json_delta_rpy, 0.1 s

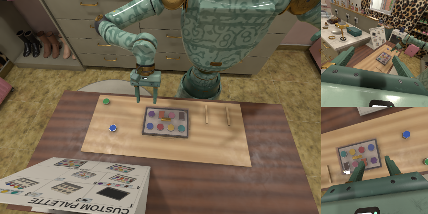R 435 -322 939, 43 -1 -90, -1 -100 0, 58. L 402 207 1197, 54 -81 -22, -83 -55 -2, 110. Base. Camera 782 -223 1484, -50 -6 -86, -9 100 -2

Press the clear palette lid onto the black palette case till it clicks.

{"done": true}
